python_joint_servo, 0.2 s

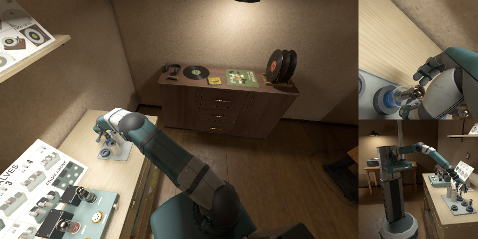R joints -29 70 59 13 -15, 711 362 919, 10 -12 -99, 76 65 0, 49, tips 15 15 124, 21 79 125, 4 79 125. Torso joints 755. Base. Camera 12 143 1704, 61 -26 -75, -39 -92 0
arm.servo_j([-0.499, 1.217, 1.032, 0.235, -0.254])
arm.gripper.move(0.049)
arm.move_thumb(0.015, 0.015, 0.124)
arm.move_index(0.021, 0.079, 0.125)
arm.move_middle(0.004, 0.079, 0.125)
torso.move(0.755)
base.move(0.000, 0.000, 0.000)

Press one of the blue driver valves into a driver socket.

arm.servo_j([-0.499, 1.247, 1.015, 0.219, -0.254])
arm.gripper.move(0.042)
arm.move_thumb(0.015, 0.020, 0.124)
arm.move_index(0.021, 0.074, 0.125)
arm.move_middle(0.004, 0.074, 0.125)
